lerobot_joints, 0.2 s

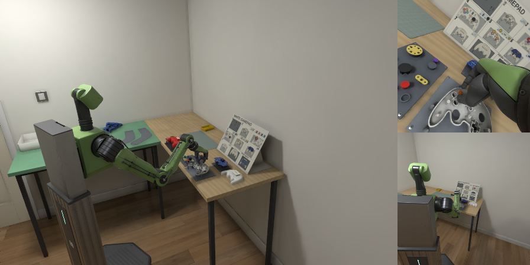R joints 37 11 91 -93 15, 639 -257 42, 0 0 -100, 95 -32 0, 7, tips 15 32 124, 15 63 126, 6 44 71, -10 40 63. Torso joints 614. Base. Camera -512 -1292 892, 68 62 -38, 66 -75 -4
{"j1.pos": 37.2, "j2.pos": 10.9, "j3.pos": 91.2, "j4.pos": -93.0, "j5.pos": 14.6, "grip.pos": 7, "thumb_x.pos": 14.9, "thumb_y.pos": 31.5, "thumb_z.pos": 124.0, "index_x.pos": 15.1, "index_y.pos": 63.2, "index_z.pos": 125.6, "middle_x.pos": 6.4, "middle_y.pos": 43.7, "middle_z.pos": 70.5, "ring_x.pos": -10.0, "ring_y.pos": 40.4, "ring_z.pos": 63.1, "t1.pos": 613.9, "forward.pos": 0.0, "left.pos": 0.0, "turn_left.pos": 0.0}

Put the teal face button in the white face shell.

{"j1.pos": 38.2, "j2.pos": 10.7, "j3.pos": 91.8, "j4.pos": -94.5, "j5.pos": 14.4, "grip.pos": 10, "thumb_x.pos": 14.9, "thumb_y.pos": 29.5, "thumb_z.pos": 124.0, "index_x.pos": 14.7, "index_y.pos": 63.6, "index_z.pos": 125.6, "middle_x.pos": 6.3, "middle_y.pos": 43.5, "middle_z.pos": 71.0, "ring_x.pos": -10.0, "ring_y.pos": 40.4, "ring_z.pos": 63.0, "t1.pos": 613.9, "forward.pos": 0.0, "left.pos": 0.0, "turn_left.pos": 0.0}
